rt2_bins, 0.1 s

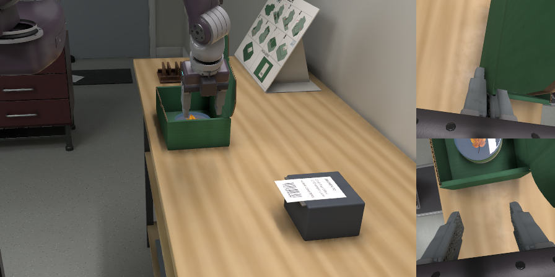R 450 -165 133, 2 37 -93, 100 1 3, 64. L 523 111 168, 2 -54 -84, -100 -2 -1, 7. Base. Camera 245 -1215 571, 19 88 -43, 98 -19 3

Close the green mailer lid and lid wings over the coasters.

0 145 121 132 124 127 128 82 128 128 128 128 128 128 254 128 128 128
